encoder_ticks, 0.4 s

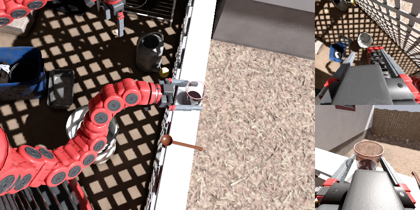R joints -17 9 8 29 -30 -28 30, 741 -223 1263, 86 -45 -24, -46 -89 0, 80. L joints 47 37 -29 5 21 -40 20, 655 169 1273, 0 0 -100, 0 -100 0, 80. Torso joints 863. Camera 284 -531 2230, 30 32 -90, 83 -56 8
1857,2153,2143,2381,1707,1733,2394,80,2586,2469,1717,2105,2282,1594,2272,80,863

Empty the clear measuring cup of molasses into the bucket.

1865,2154,2141,2378,1712,1738,2394,80,2584,2469,1718,2105,2283,1594,2271,80,863
